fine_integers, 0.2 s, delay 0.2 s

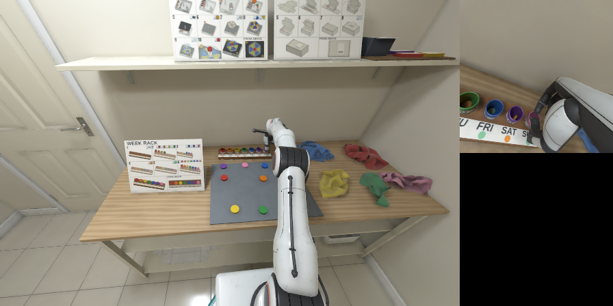R 896 -195 56, 0 0 -100, 94 -35 0, 3, tips 24 47 155, 26 81 157, 9 63 92, -15 60 82, -31 59 74. Base. Camera 28 148 736, 77 -7 -63, -9 -100 0
89596,-19506,5618,-25791,-17911,-49,348,2392,4715,15511,2592,8106,15702,948,6280,9177,-1465,5969,8168,-3075,5869,7377,0,0,0

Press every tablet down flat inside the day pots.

88990,-19075,8331,-26066,-17137,102,1343,2390,4210,15506,2392,9106,15702,849,6198,10419,-1444,5876,8783,-2962,5606,8250,0,0,0
